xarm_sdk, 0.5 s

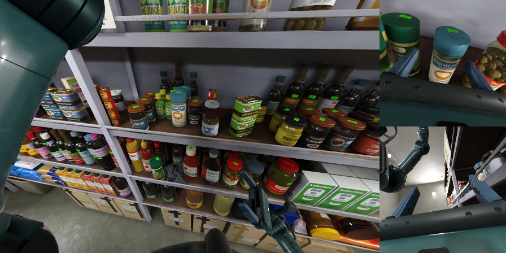R 358 -117 1046, 12 65 75, 99 -17 -1, 100. L 545 -65 1567, 97 -2 -24, -2 -100 0, 94. Base. Head 10 35. Camera 116 15 1438, 81 14 -57, 17 -98 0
right.set_servo_cartesian([357.6, -116.6, 1046.0, -0.9, -41.7, -99.0])
right.set_gripper_position(773)
left.set_servo_cartesian([545.2, -65.3, 1566.8, -179.5, -76.1, -1.7])
left.set_gripper_position(727)
base.move(0.0, 0.0, 0.0)
head.move(10.0, 35.0)

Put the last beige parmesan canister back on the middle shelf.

right.set_servo_cartesian([357.4, -116.4, 1046.1, -0.9, -41.7, -99.0])
left.set_servo_cartesian([564.5, -71.9, 1575.7, -182.2, -76.9, 0.9])
base.move(0.0, -0.2, 0.0)
